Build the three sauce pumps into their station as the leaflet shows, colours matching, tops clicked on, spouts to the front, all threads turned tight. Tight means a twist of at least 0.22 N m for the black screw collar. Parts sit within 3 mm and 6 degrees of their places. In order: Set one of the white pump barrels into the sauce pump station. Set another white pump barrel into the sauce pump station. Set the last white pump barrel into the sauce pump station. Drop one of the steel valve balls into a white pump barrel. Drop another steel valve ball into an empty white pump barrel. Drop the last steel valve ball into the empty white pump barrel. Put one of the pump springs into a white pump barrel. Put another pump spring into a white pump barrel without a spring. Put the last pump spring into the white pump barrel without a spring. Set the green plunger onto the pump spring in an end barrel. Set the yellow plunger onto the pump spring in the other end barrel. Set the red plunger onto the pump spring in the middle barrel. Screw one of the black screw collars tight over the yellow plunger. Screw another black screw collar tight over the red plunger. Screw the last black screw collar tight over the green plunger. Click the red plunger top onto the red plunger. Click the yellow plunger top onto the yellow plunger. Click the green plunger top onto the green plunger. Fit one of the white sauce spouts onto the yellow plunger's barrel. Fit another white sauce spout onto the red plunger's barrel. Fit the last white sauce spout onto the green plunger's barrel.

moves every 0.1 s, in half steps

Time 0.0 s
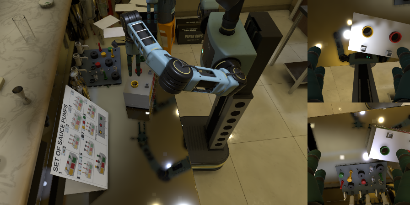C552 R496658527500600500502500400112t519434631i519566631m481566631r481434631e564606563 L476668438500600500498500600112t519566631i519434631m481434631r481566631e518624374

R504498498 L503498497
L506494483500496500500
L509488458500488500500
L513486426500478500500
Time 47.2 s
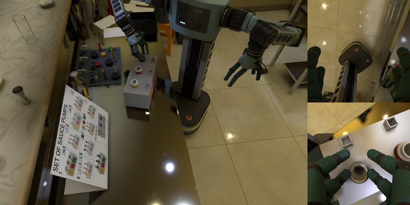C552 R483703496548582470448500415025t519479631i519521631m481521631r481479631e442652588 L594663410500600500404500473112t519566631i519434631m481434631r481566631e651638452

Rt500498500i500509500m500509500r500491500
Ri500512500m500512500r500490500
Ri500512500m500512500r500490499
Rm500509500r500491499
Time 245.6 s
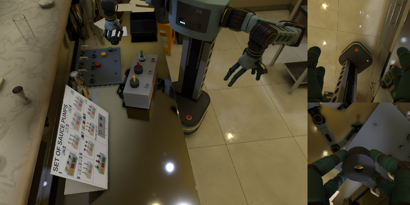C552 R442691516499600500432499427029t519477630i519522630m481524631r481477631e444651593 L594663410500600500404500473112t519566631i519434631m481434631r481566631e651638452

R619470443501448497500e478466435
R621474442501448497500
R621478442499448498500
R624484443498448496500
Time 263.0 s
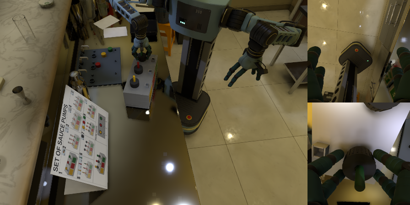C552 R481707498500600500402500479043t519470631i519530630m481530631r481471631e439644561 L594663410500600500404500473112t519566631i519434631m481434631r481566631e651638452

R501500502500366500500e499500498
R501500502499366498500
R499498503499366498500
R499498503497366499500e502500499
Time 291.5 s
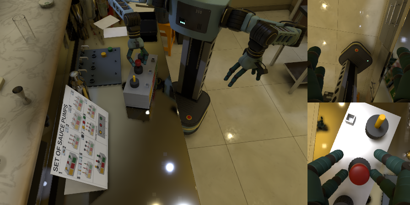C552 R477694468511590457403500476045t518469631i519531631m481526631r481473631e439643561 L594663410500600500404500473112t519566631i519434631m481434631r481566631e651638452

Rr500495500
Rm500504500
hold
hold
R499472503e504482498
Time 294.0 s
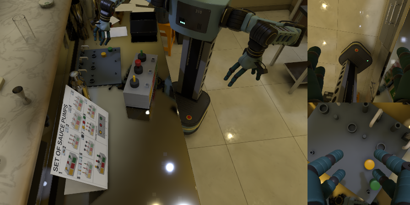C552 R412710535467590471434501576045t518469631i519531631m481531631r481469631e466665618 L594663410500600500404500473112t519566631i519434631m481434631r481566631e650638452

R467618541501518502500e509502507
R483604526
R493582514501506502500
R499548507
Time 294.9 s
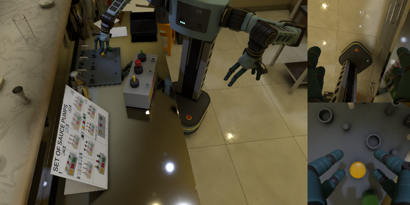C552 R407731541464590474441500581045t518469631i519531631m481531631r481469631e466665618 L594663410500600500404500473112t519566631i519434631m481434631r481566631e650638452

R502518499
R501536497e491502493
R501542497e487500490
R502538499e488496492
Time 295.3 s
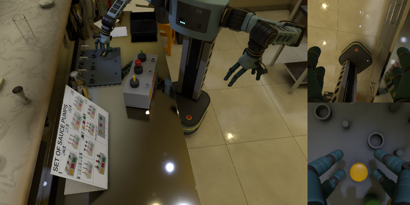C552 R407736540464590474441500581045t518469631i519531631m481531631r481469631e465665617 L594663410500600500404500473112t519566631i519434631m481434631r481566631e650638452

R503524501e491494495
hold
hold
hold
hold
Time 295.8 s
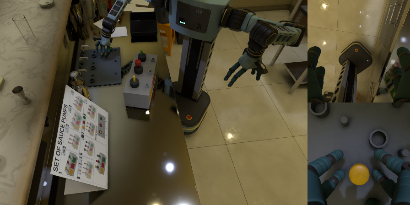C552 R407739540464590474441500581045t518469631i519531631m481531631r481469631e463664616 L594663410500600500404500473112t519566631i519434631m481434631r481566631e650638452

hold
hold
R502498499
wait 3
Rt500506500i500494500m500494500r500506500
Rt500505500i500497500m500497500r500503500
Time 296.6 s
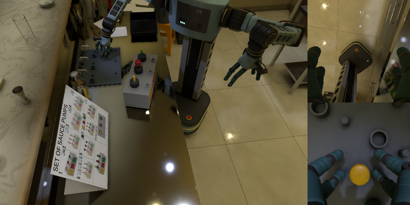C552 R407739540464590474441500581044t518470631i519530631m481530631r481470631e463664616 L594663410500600500404500473112t519566631i519434631m481434631r481566631e650638452

Rt500508498i500487497m500487497r500513497
Rt500505500i500496500m500496500r500504500
Rt500505500i500496500m500496500r500504500
Ri500498501m500502501r500498501
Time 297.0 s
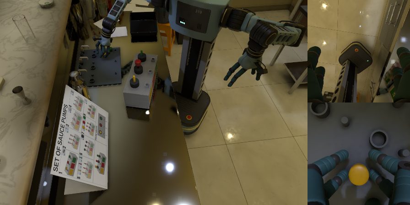C552 R407739540464590474441500581029t518478631i519523630m481524631r481476631e463664616 L594663410500600500404500473112t519566631i519434631m481434631r481566631e650638452

Rt500503501i500497501
R501500502t500505498i500493498m500492498r500508498
Rt500516494i500478491m500474491r500525491
Rt500524488i500465481m500461481r500538481
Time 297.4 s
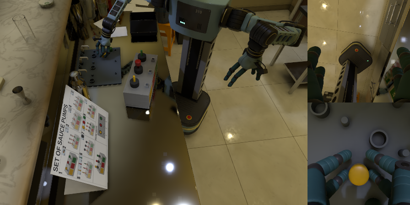C552 R407739540465590474441500581014t518485629i519515629m481523631r481477630e463664616 L594663410500600500404500473112t519566631i519434631m481434631r481566631e650638452

Ri500471483m500463481
Rt500488505i500514507m500497501r500503501
R503494501i500517507r500504501
R503472501t500488505r500505501
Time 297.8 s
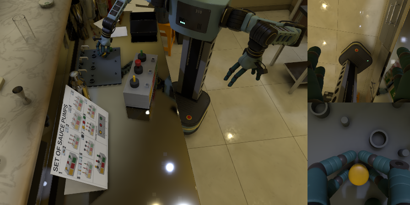C552 R407739540464590475441500581008t518486629i519510628m481523632r481477632e463664616 L594663410500600500404500473112t519566631i519434631m481434631r481566631e650638452

R504446498m500494500r500507500
R510416487m500493499
R517394474i500501500m500492498r500508498e503500503
R530388456t500501500r500509498e491502493
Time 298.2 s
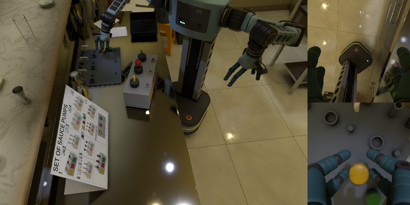C552 R409726538464590474441500581023t518480631i519520631m481523633r481477633e465664618 L594663410500600500404500473112t519566631i519434631m481434631r481566631e650638452

R540392439i500499500m500491497r500509497
R551404423m500490497r500510497
R557414412
R563424405m500489496r500511496
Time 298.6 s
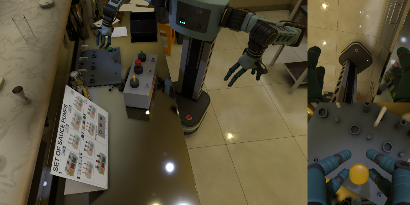C552 R416709525464590474441500581021t518481631i519519631m481523632r481477632e459662613 L594663410500600500404500473112t519566631i519434631m481434631r481566631e650638452

R566432402m500488496r500512496
R567440399
R568446397m500487496r500513496
R570452396m500486496
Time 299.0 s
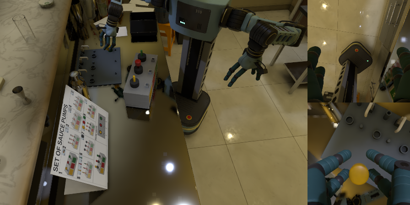C552 R428698508464590475441499581021t518481631i519519631m481523632r481478632e447654598 L594663410500600500404500473112t519566631i519434631m481434631r481566631e651638452

R571456393r500514495
R573460393m500485495e464438374
R573464393m500484495r500515495
R573468393
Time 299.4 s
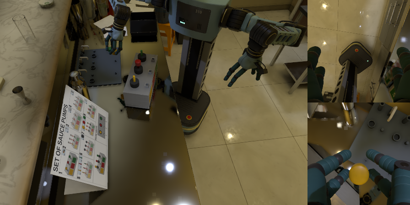C552 R440691488464590475441499581021t518481631i519519631m481523632r481478632e440644576 L594663410500600500404500473112t519566631i519434631m481434631r481566631e651638452

R573472393m500483494r500516494
R574476390r500517494
R574478390m500482494e525460371
R574482390m500481494r500518494
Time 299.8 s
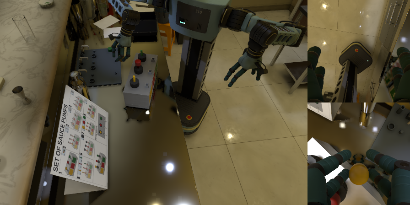C552 R453686469464590475442499581021t518481631i519519631m481522632r481478632e441636552 L594663410500600500404500473112t519566631i519434631m481434631r481566631e651638452

R572484391
R570490392m500480493r500519493
R567498399
R552514425m500479493r500520493
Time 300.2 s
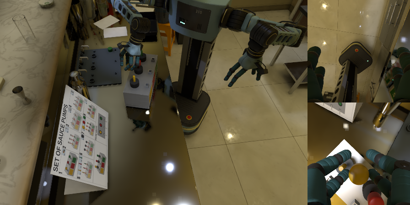C552 R466684449464590476442499581021t518481631i519519631m481522632r481478632e450632531 L594663410500600500404500473112t519566631i519434631m481434631r481566631e651638452

R531526455
R511524480m500478492r500521492
hold
Rm500477492r500522492
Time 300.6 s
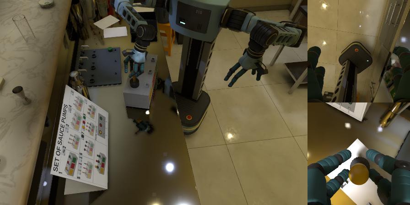C552 R470688443464590475441499581021t518481631i519519631m481522632r481478632e454634525 L594663410500600500404500473112t519566631i519434631m481434631r481566631e651638452

Rr500523492
Rm500476491
Rr500524491
Rm500475490
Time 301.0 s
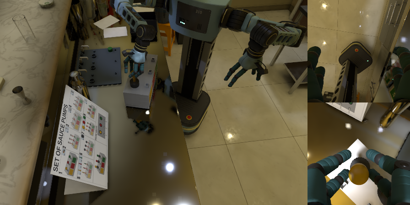C552 R470688443464590474441500581021t518481631i519519631m481522632r481478632e454634525 L594663410500600501404500473112t519566631i519434631m481434631r481566631e651638452

R498500505r500525491
R496500506m500474490
Rr500526490
R498498505m500473489
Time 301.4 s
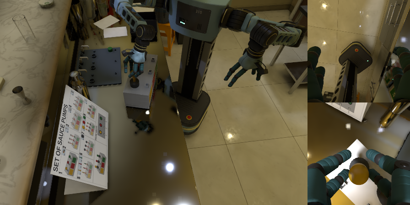C552 R469688443464590474441500581021t518481631i519519631m481522632r481478632e453634525 L594663410500600501404500473112t519566631i519434631m481434631r481566631e651638452

Rr500527489
Rm500472489
Rr500528489
R499500503m500471488
R497502503r500529488
hold
R497502503m500470487r500530487
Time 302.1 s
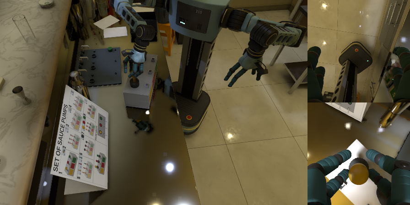C552 R469689443464590474441500581021t518481631i519519631m481522632r481478632e453634526 L594663410500600501404500473112t519566631i519434631m481434631r481566631e651638452

R499506503
R499514503r500531487
R500520504m500469486r500531486
R500522504r500532486
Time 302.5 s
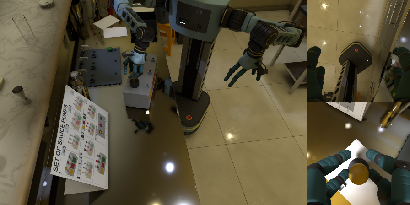C552 R469691444464590475441500581021t518481631i519519631m481522632r481478632e453635525 L594663410500600501404500473112t519566631i519434631m481434631r481566631e651638452

R500520504
R501516502m500468485r500532485
R501512502r500533485
R499514503m500467485
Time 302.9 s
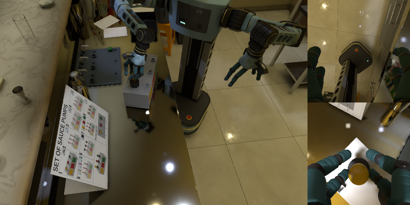C552 R469693444464590474441500581021t518481631i519519631m481522632r481478632e453636525 L595663410500600500404500473112t519566631i519434631m481434631r481566631e651638452

Rr500534484
Rm500467484
Rm500466484
Rr500535483
Rm500466483
hold
R499502503m500465483r500536482
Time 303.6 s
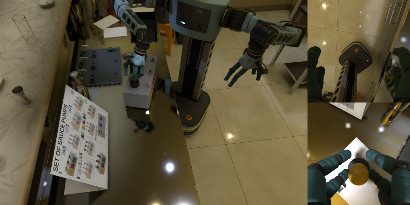C552 R469694444465590474441500581021t518481631i519519631m481521631r481478632e453636525 L595663410500600500404500473112t519566631i519434631m481434631r481566631e651638452

R499490503
R499480503r500537482
R499474503m500464482r500537481
R500474504
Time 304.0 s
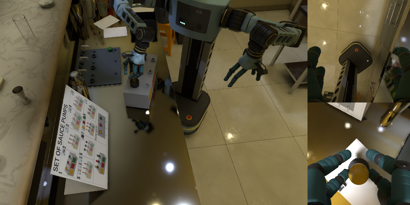C552 R469691443464590474441500581021t518481631i519519631m481521632r481478632e453635525 L594663410500600501404500473112t519566631i519434631m481434631r481566631e651638452

R500482504r500538480
Rm500463481
hold
hold
Rm500462480
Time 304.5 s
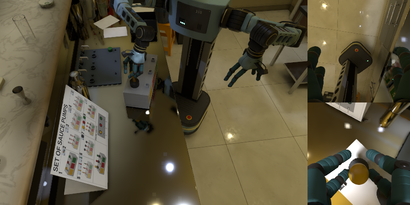C552 R469690443464590474441500581021t518481631i519519631m481521632r481478632e453635526 L594663410500600501404500473112t519566631i519434631m481434631r481566631e651638452

Rr500539479
R502494504
R502500504
R502510504m500462479
R500518504e501502497
R500520504m500461479
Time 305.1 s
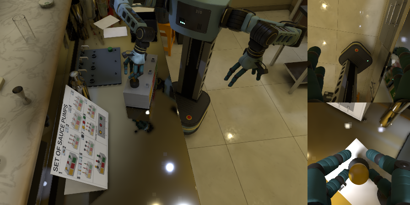C552 R469692444464590474441500581021t518481631i519519631m481521632r481478632e453635525 L594663410500600500404500473112t519566631i519434631m481434631r481566631e651638452

R499514503
hold
hold
hold
Rt500494500i500506500m500466482r500534482
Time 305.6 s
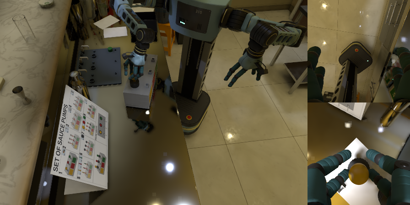C552 R469693444464590474441500581021t518481631i519519631m481521632r481478632e453635525 L594663410500600501404500473112t519566631i519434631m481434631r481566631e651638452

Rt500488500i500512500m500473485r500527485
Rm500475486r500526486
Rm500476487r500524487
Rm500478489r500522489
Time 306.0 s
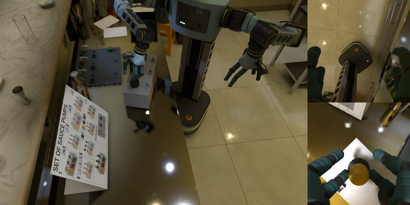C552 R469693443464590474441500581044t518470631i519530631m481522630r481478630e453635525 L594663410500600501404500473112t519566631i519434631m481434631r481566631e651638452

Rm500479490r500521490
Rm500481491r500519491
Rm500482492r500518492
Rm500484493r500516493
Rm500485494r500515494
Rm500487495r500513495
Rm500488496r500512496
Rm500489497r500510497
Rm500491498r500509498
Rm500493499r500507499
Rm500494499r500506499
Rm500495500r500505500
Rm500497500r500503500
Rm500498500r500502500
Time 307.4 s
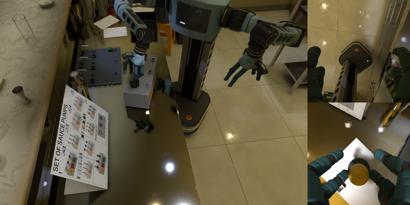C552 R469693444464590474441500581045t518469631i519531631m481523630r481477630e453635525 L594663410500600501404500473112t519566631i519434631m481434631r481566631e651638452

Rm500499500r500500501
Rm500501501r500499501
Rm500502501r500498501
Rm500503501r500497500
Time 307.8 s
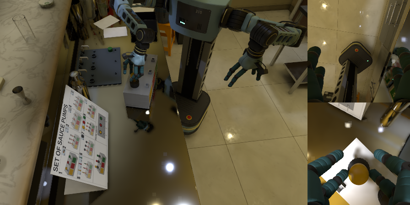C552 R469693444464590474441500581045t518469631i519531631m481525631r481475631e453635525 L594663410500600501404500473112t519566631i519434631m481434631r481566631e651638452

Rm500505500r500495500
Rm500506500r500495500
Rr500496500
hold
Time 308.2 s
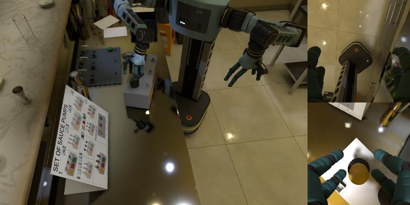C552 R469693444464590474441500581045t518469631i519531631m481530631r481470631e453635525 L594663410500600501404500473112t519566631i519434631m481434631r481566631e651638452

hold
R499474503
R497450508500498500500
R483434537501494497500
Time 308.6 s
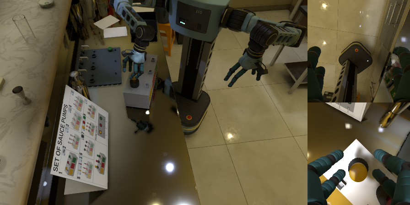C552 R469688444465590474441500580045t518469631i519531631m481531631r481470631e453634526 L594663410500600501404500473112t519566631i519434631m481434631r481566631e651638452

R468436571501490497500
R453454601503488497500
R443472616503486497500
R442488623503484497500
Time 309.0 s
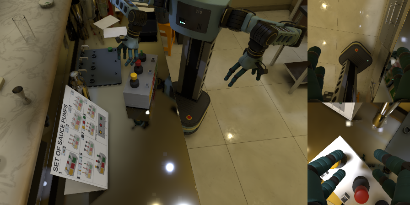C552 R461680461468591472434500576045t518469631i519531631m481531631r481469631e445632542 L594663410500600501404500473112t519566631i519434631m481434631r481566631e651638452

R442498623505484496500
R443506625506484498500
R443510625506484498500
R443516625506484498500
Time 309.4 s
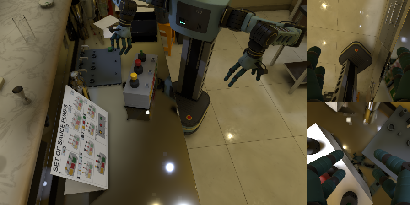C552 R451681482473592470427500568045t518469631i519531631m481531631r481469631e440639566 L594663410500600501404500473112t519566631i519434631m481434631r481566631e651638452

R442520623505484496500
R444524622505484496500
R444528622505484496500
R446534621506484498500
